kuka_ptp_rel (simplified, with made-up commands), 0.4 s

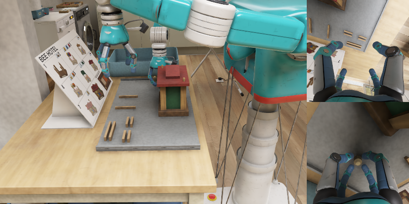R joints 80 57 -84 116 -95 70 -97, 405 -179 31, 2 9 -100, 99 -12 1, 31, tips 0 -23 123, 22 0 123, 0 22 123, -22 0 123. L joints 99 42 -69 65 -81 102 -168, 563 180 244, -1 0 -100, -84 55 0, 92, tips 0 52 123, 53 0 123, 0 -52 123, -53 0 123. Torso joints 385. Base. Camera 514 966 515, -6 -89 -45, -100 9 -4

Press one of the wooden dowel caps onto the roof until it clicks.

R: PTP_REL {A1 -0.14, A2 0.08, A3 -0.07, A4 0.16, A5 -0.41, A6 -0.26, A7 -0.35}
R: GRIP(25.5)
R: SET_thumb({thumb_x 0.0, thumb_y 5.0, thumb_z 0.0})
R: SET_index({index_x -4.7, index_y 0.0, index_z -0.6})
R: SET_middle({middle_x 0.0, middle_y -3.7, middle_z -0.7})
R: SET_ring({ring_x 4.8, ring_y 0.0, ring_z -0.6})
L: GRIP(91.8)
